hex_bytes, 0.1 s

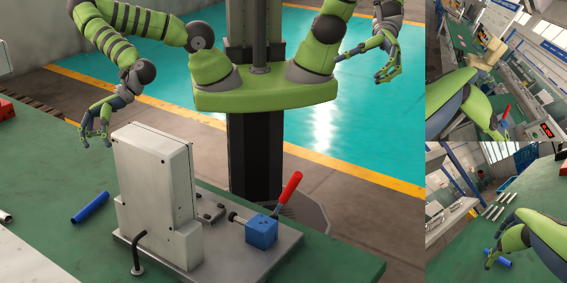R -353 678 1207, -6 60 -80, -98 12 17, 32, tips 15 7 146, 15 73 144, 6 34 80. L 336 474 1170, -80 36 -48, -52 -4 85, 118, tips 15 27 141, 23 -110 144, 6 -110 144. Camera 859, -2 50 87, 100 5 0

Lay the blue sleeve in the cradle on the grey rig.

7CF81888576C7D2850BF6800800800800800800800800800800800800800800800000800800800800800800800800800
